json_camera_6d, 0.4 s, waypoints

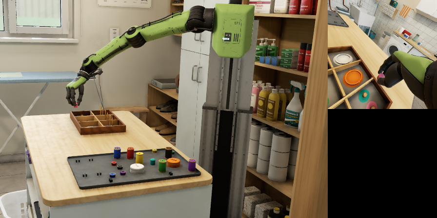R -444 -30 2027, -2 100 9, -63 6 -78, 11, tips 15 33 124, 23 59 126, 6 60 125, -11 44 55. Base. Camera 574, 5 -97 -24
{"arm": {"position": [-0.444, -0.030, 2.027], "rotation": [0.778, 0.073, -0.624, -0.628, 0.060, -0.776], "gripper": 0.011, "thumb": [0.015, 0.033, 0.124], "index": [0.023, 0.059, 0.126], "middle": [0.006, 0.060, 0.125], "ring": [-0.011, 0.044, 0.055]}, "base": [0.000, 0.000, 0.000]}

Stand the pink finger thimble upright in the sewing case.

{"arm": {"position": [-0.430, -0.018, 2.094], "rotation": [0.668, 0.071, -0.741, -0.744, 0.089, -0.663], "gripper": 0.000, "thumb": [0.016, 0.043, 0.122], "index": [0.023, 0.054, 0.124], "middle": [0.006, 0.057, 0.124], "ring": [-0.011, 0.044, 0.055]}, "base": [0.000, 0.000, 0.000]}
